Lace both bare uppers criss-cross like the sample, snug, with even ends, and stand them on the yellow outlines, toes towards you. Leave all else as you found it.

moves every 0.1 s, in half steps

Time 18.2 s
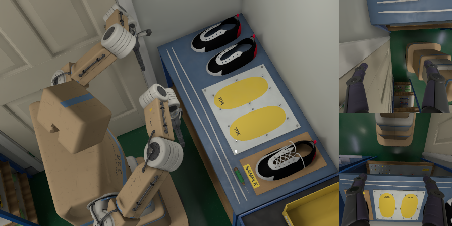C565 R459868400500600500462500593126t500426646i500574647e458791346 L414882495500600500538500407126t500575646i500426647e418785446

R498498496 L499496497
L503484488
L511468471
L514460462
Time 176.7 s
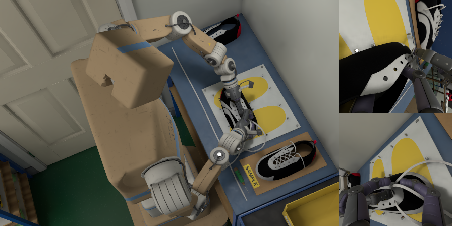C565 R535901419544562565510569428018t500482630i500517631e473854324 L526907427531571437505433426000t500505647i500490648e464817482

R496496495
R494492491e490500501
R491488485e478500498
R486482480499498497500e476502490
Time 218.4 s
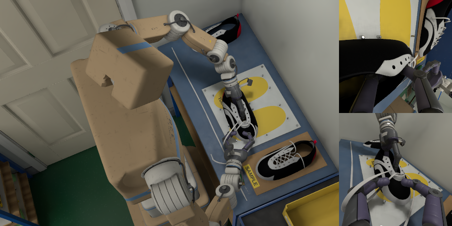C565 R522898406521520596596477484024t500479630i500520630e484850298 L525905427527572436531430435000t500507647i500492648e462818483

R508506491495520527500t500507500i500496500
R509506482494526534500t500503500i500495500
R510502476491530530500t500503500i500496500
R513498475491528523500t500498500i500499500
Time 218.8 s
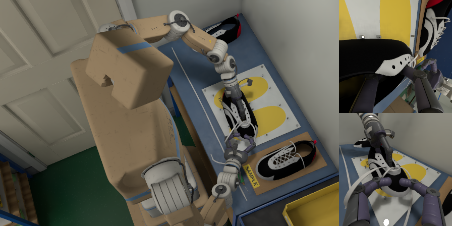C565 R524899403531529590595496468014t500484630i500515630e478851296 L525905427527572436531430435000t500507647i500492648e462818483

R516494474489524514500t500501499i500497499
R516492477489520507500t500502500i500499500
R512494484t500502499i500497499
R503496495t500502500i500500501
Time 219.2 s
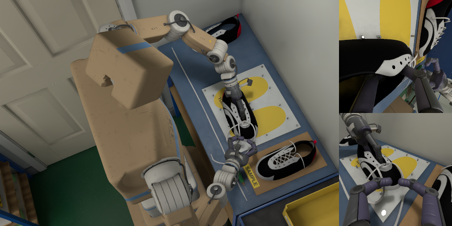C565 R528899398541538583590500456011t500485630i500513630e474851294 L525905427527572436531430435000t500507647i500492648e462818483

R500496500498500499500t500501499i500497499
Rt500501501i500501501
hold
R498498499
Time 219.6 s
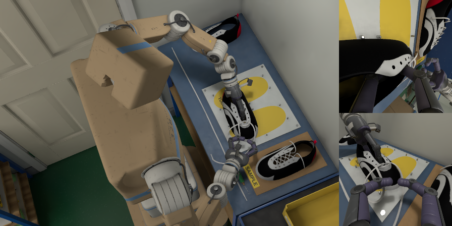C565 R528899398541538583590499456009t500486630i500512630e474851294 L525905427527572436531430435000t500507647i500492648e462818483

Ri500501500
hold
hold
hold
hold
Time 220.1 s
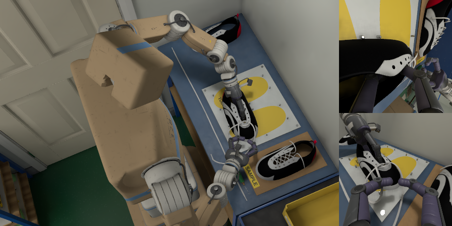C565 R528899398541538583590499456010t500486630i500513631e474851294 L525905427527572436531430435000t500507647i500492648e462818483

R508504521499508513500t500495499i500505500
R518510544497512524500t500487501i500512500
R519514554495512523500
R515516544496506514500t500493501
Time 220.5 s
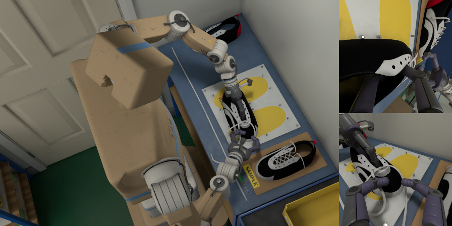C565 R531901405541544580586509450029t500476631i500522631e476853302 L525905427527572436531431435000t500507647i500492648e462818483

R507512530498504508500t500498500
R504508516t500500499
R499504506500500500500
hold
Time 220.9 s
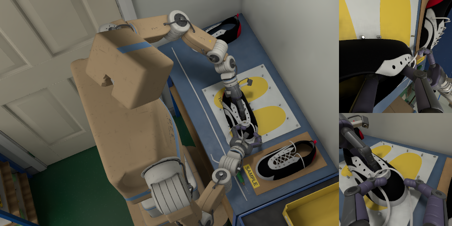C565 R533904410541546579585512449034t500474630i500525631e477853308 L525905427527572436531430435000t500507647i500492648e462818483

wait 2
R498498499
R498500499
R498502499
hold
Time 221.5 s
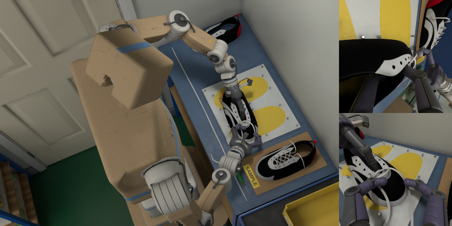C565 R533904410541546579585512449034t500474630i500525631e477853308 L525905427527572436531430435000t500507647i500492648e462818483

R498502499
hold
hold
L496492502504500500500
L494488506506498501500
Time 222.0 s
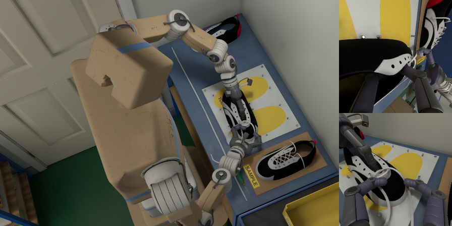C565 R533904410541546579585512449034t500475630i500525631e477853308 L524904427527573437531432434000t500507647i500492648e462818483

L492484509
L492480509
L495476509494504499500
L495472509488506497500
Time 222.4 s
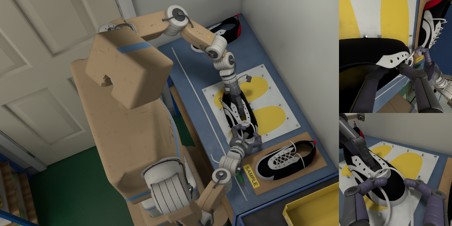C565 R533904410541546579585512449034t500475630i500525631e477853308 L523901429527572436531431435000t500507647i500492648e461815487

Rt500499500 L497468505
L499464497497504501500
R498500499 L502462489507502504500
L504462482511504505500
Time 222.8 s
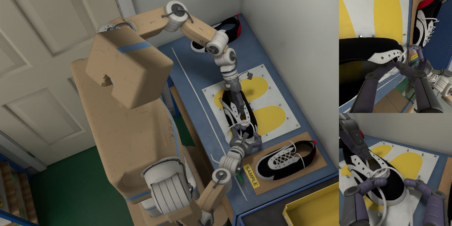C565 R533905410541546579585512449034t500474629i500525631e477853308 L524894429525572436530431434000t500507647i500491648e461812489

L508462475508506498500
Rt500499501 L513464471500510488500
L516468470490516470500
Rt500500501 L515470467483522459500
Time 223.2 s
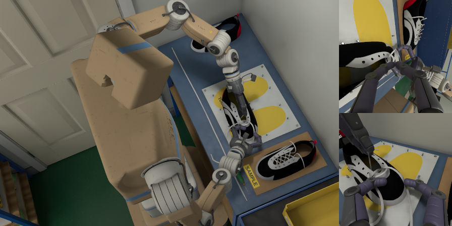C565 R533905410541546579585512449034t500474630i500525631e477853308 L527888422528567432515427434000t500507647i500491648e463809489

L516470465480522455500
Rt500500501 L518466462483520459500
L518466459485518460500
L520466456484518457500
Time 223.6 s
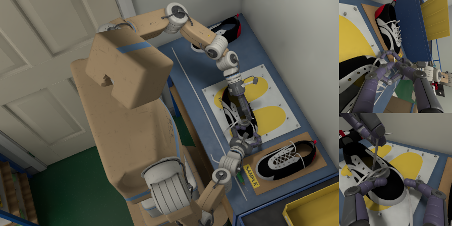C565 R533905410541546579585512449034t500475630i500525631e477853308 L531881414534549420483419443000t500507647i500491648e461813488

L523464455483516452500
L523460451484514453500
L524448445489510465500
L526432438
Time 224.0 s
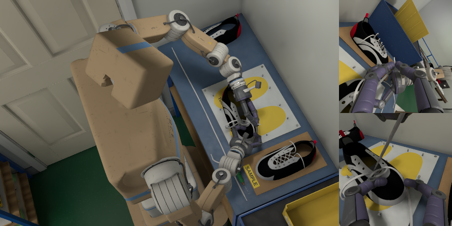C565 R533905410541546579585512449034t500475630i500525631e477853308 L536871404537531413456423454000t500507647i500491648e462818483

Rt500499501 L531416434
L527412432498500499500
L521424443
L515442460
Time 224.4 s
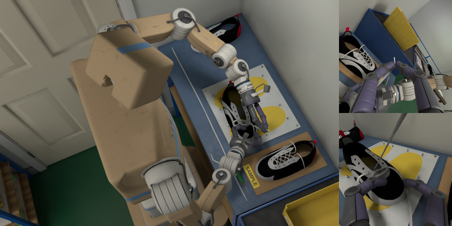C565 R533905410541546579585512449034t500474630i500525631e477853308 L542856391537530412456423455000t500507647i500491648e468812480

L505468480
hold
hold
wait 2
L498498499
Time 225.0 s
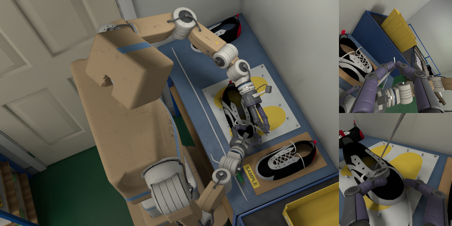C565 R533905410541546579585512449034t500474630i500525631e477853308 L542853390537530412456423455000t500507647i500491648e469810479

L498494496
Rt500499500 L492482483500506500500
L488472469500512500500
L489472468500514500500
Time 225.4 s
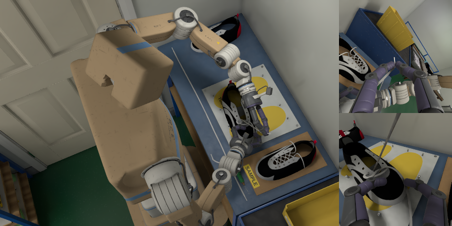C565 R533905410541546579585512449035t500474630i500525631e477853308 L541850386533530410454423457000t500507647i500491648e471808478

Rt500501500 L492480479500510500500
R498500499t500501500 L495488490
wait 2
R498500499
hold
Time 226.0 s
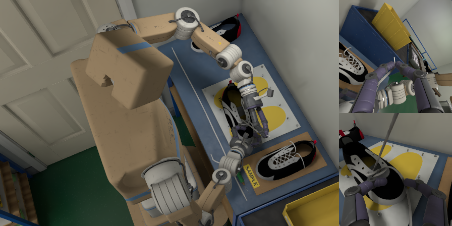C565 R533905410541546579585512449034t500475630i500525631e477853308 L540848384530530409452423459000t500507647i500491648e472807476

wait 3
Rt500499500
hold
hold
R498500499
hold
Rt500500501 L498496499
L499492497
L499490495
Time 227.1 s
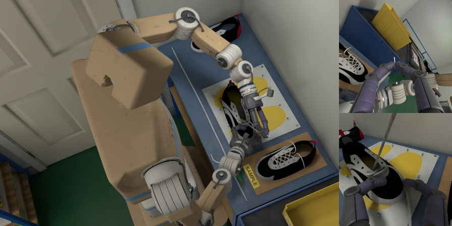C565 R533905410541546579585512449034t500474630i500525631e477853308 L540848384530530409452423459000t500507647i500491648e472807476

L500490493
Rt500501501 L500490496
L500490496
L499490495
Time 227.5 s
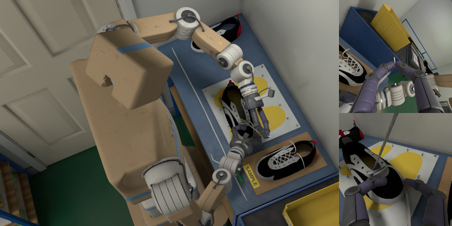C565 R533905410541546579585512449034t500474630i500525631e477853308 L541847383530530409452423459000t500507647i500491648e473806476

R497500501 L500490493
L501490494
Rt500499500 L501488494
L499488495
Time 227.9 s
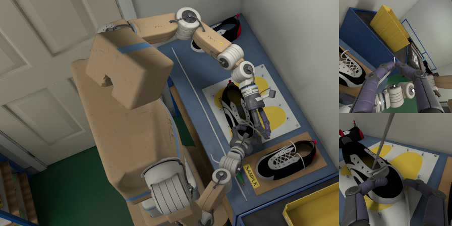C565 R533905410541546579585512449033t500475630i500525631e477853308 L541845382530530409452422459000t500507647i500491648e474805475

L499488495
Rt500499500 L500490493
L497498501
hold
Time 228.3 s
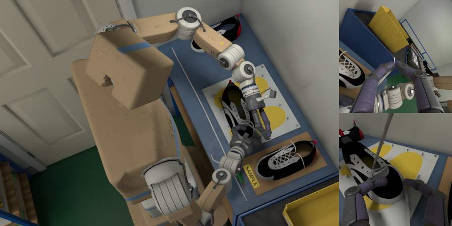C565 R533905410541546579585512449033t500475630i500525631e477853308 L542844381530530409452423459000t500507647i500491648e474805475

hold
hold
R498500499t500499501
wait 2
L497500501
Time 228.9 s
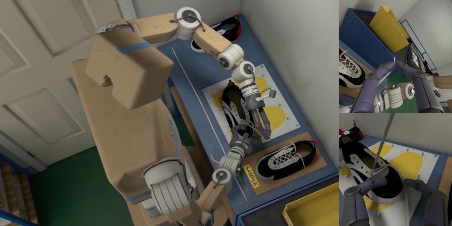C565 R533905410541546579585512449034t500474630i500525631e477853308 L541844381530530409452423459000t500507647i500491648e474805475

L496502502
hold
hold
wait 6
R494486491 L487490525
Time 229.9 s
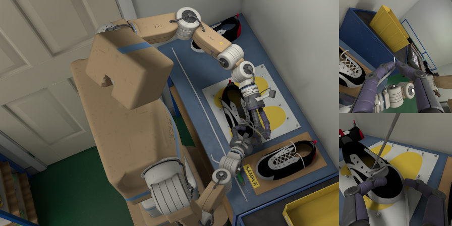C565 R533905410541546579585512449034t500474630i500525631e477853308 L541845381530530409452423459000t500507647i500491648e474805475

R488474485 L477484554
R490476489t500501500 L466476578
R491488492496504502500t500506499i500495500 L462474589500502500500
R474482477482518517500t500503499i500497499 L462476596
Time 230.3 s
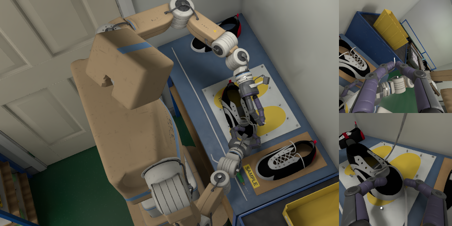C565 R531902407541547578585512448032t500475630i500524631e475853305 L536841396530530410452423458000t500507647i500491648e467802488

R453472457466534533500t500504500i500496500 L462482596502502501500
R441470443456544541500t500500499i500498499 L461486598501500505500
R440478440455546547500t500502500i500498500e474506538 L461490598503498511500
R440490445457546551500t500500499i500497499 L466494594503496514500
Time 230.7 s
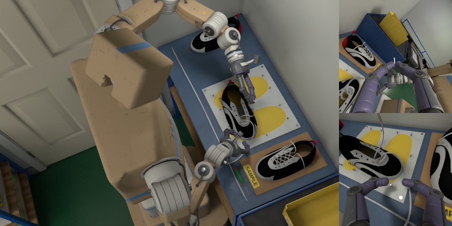C565 R521898397542575551564515425026t500478630i500521630e465854307 L529839416530532410455422457000t500507647i500491648e456797500

R440500445458546554500t500501501i500499501 L472498584505496515500
R438514441456546557500t500501500i500498500 L479498557503498511500
R445524436455546555500i500501501 L489496529501500505500
R453524443460540550500 L494498510
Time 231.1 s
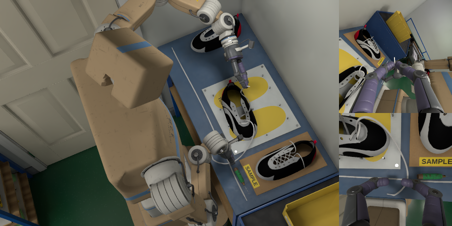C565 R508901385519597515531509405023t500480630i500519630e484852315 L525839429529536411462419455000t500507647i500491648e450793506

R462522455468530541500
R473514474482518526500
L498496496
hold
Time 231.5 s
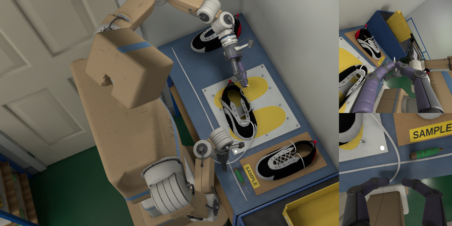C565 R502904379500600500516500401024t500480630i500520631e484852319 L525839430529536411462419455000t500507647i500491648e449793506

hold
hold
hold
hold
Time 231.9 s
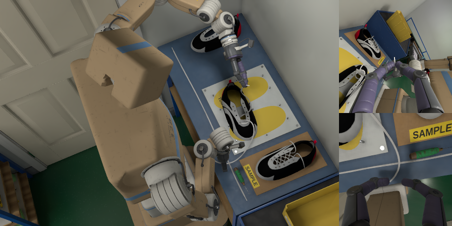C565 R502904379500600500516500401024t500480630i500520631e484852320 L525839430529536411462419455000t500507647i500491648e449793506

hold
L499496495
hold
hold
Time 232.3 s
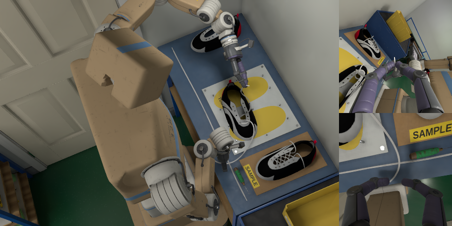C565 R502904379500600500516500401024t500480630i500520631e484852320 L525839430529536411462419455000t500507647i500491648e449793506

hold
hold
R500508496500526500500t500505500i500495500
R502522492500550500500
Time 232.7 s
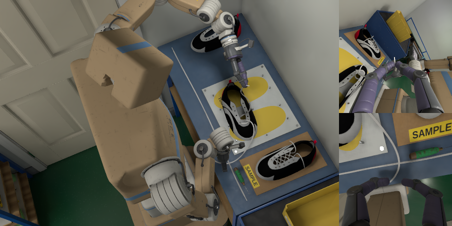C565 R502904379500600500515500401024t500480630i500520631e484852320 L525839430529536411462419455000t500507647i500491648e449793506

R502530492500556500500t500501500i500498499
R502532492500546500500t500501499i500496498
R502530497500528500500t500498500i500498499
R499524497t500501499i500496498
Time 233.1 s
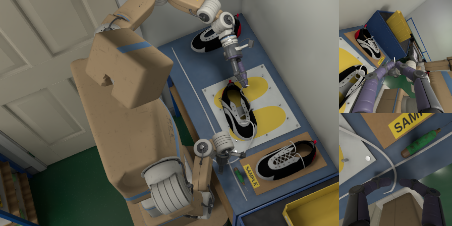C565 R503912378499600500478500403015t500483629i500515629e479853323 L525839430529536411462419455000t500507647i500491648e449793506

R499516497t500499501i500501501
R499510497499500497500t500502500i500498500
Rt500500501i500502502
Rt500501501i500501501
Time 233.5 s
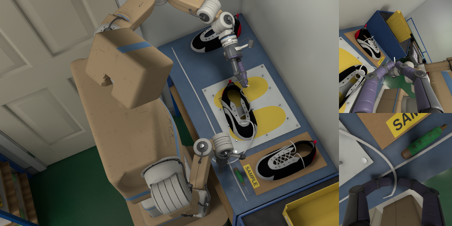C565 R503915378500600499477499403013t500484629i500514630e476854324 L525839430529536411462419455000t500507647i500491648e450793506

hold
Rt500501500
hold
R498500496
hold
R499502497
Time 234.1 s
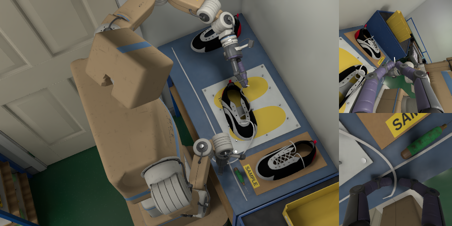C565 R503915377500600499477500403014t500484630i500515630e476854324 L525839430529536411462419455000t500507647i500491648e450793506

hold
R498502499
Rt500505500i500495500
R499500497
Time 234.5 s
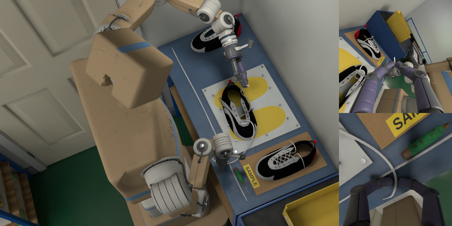C565 R503916378500600499477499403009t500487630i500513630e475854325 L525839430529536411462419455000t500507647i500491648e449793506

R499500497
Rt500503500i500495500
Rt500503500i500496500
Ri500496501
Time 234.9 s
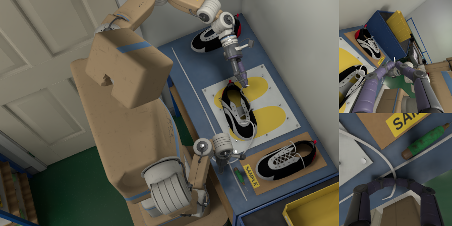C565 R503916378500600499477500403000t500491629i500508630e474854325 L525839430529536411462419455000t500507647i500491648e450793506

R499500497t500503501i500496501
Rt500503501i500496501
R499502497t500504500i500495500
R499502497t500504500i500494500
Rt500501499i500498499
R498500496t500503498i500494497
